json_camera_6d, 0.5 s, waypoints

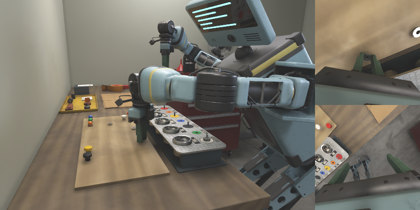R 46 -219 1221, 0 97 24, 18 -23 96, 110. L -59 122 810, 0 97 24, 40 -22 89, 23. Base. Camera 1152, 0 -97 -24
{"right": {"position": [0.046, -0.219, 1.221], "rotation": [-0.984, -0.043, 0.175, 0.180, -0.233, 0.956], "gripper": 0.110}, "left": {"position": [-0.059, 0.122, 0.810], "rotation": [-0.915, -0.101, 0.391, 0.404, -0.219, 0.888], "gripper": 0.023}, "base": [0.000, 0.000, 0.000]}

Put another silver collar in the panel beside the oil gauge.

{"right": {"position": [0.046, -0.219, 1.221], "rotation": [-0.984, -0.043, 0.175, 0.180, -0.233, 0.956], "gripper": 0.110}, "left": {"position": [-0.055, 0.096, 0.804], "rotation": [-0.915, -0.101, 0.391, 0.404, -0.218, 0.888], "gripper": 0.000}, "base": [0.000, 0.000, 0.000]}
